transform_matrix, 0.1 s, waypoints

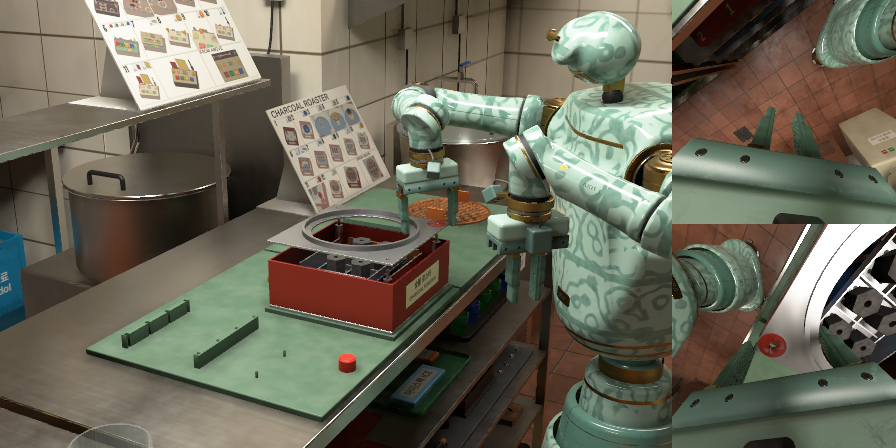R 409 -81 1008, -6 -1 -100, 99 14 -7, 88. L 368 343 1038, 0 0 -100, -99 -13 0, 25. Base. Camera 818 1520 1567, -13 -94 -32, -99 14 -1
right matrix: -0.142 0.988 -0.064 0.409 0.990 0.142 -0.014 -0.081 -0.005 -0.066 -0.998 1.008; gripper: 0.088
left matrix: 0.131 -0.991 0.000 0.368 -0.991 -0.131 0.002 0.343 -0.002 -0.001 -1.000 1.038; gripper: 0.025
base: 0.000 0.000 0.000

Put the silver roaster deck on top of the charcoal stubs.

right matrix: -0.142 0.989 -0.037 0.410 0.990 0.142 -0.010 -0.081 -0.004 -0.038 -0.999 1.010; gripper: 0.078
left matrix: 0.132 -0.991 0.001 0.367 -0.991 -0.132 -0.013 0.343 0.013 0.001 -1.000 1.037
base: 0.000 -0.001 0.001
